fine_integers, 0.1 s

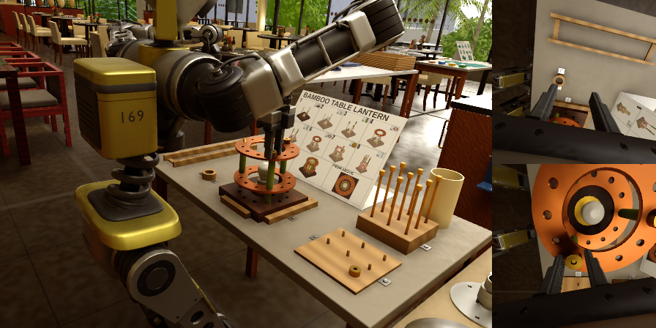R 326 -51 944, 0 0 -100, 97 25 0, 33. L 346 300 1002, 1 0 -100, 100 1 1, 51. Base. Camera -325 -745 1297, 58 72 -38, 79 -61 7
32619,-5072,94429,19211,24838,11,3274,34565,29988,100176,22058,22288,48,5143,0,0,0

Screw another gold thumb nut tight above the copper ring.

32676,-5002,94434,19785,24384,14,3775,34590,30020,100157,22057,22288,48,5143,10,1,2
